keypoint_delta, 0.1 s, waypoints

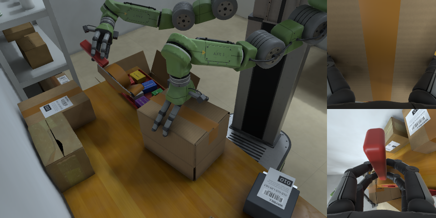R -288 519 860, -14 33 -93, -21 91 36, 15, tips 18 -15 146, 18 16 145, -18 18 145, -18 -14 147. L 18 616 609, 1 100 0, -70 1 -71, 126, tips 19 97 129, 18 -107 125, -18 -105 127, -18 108 124. Base. Camera 1536, -5 69 73, 100 7 0

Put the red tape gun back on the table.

R500476463513613557514574560t501529484i499461477m500462478r500538474 L501476503499498497501501495t500501499i500504503m500502502r500496504 B500501500
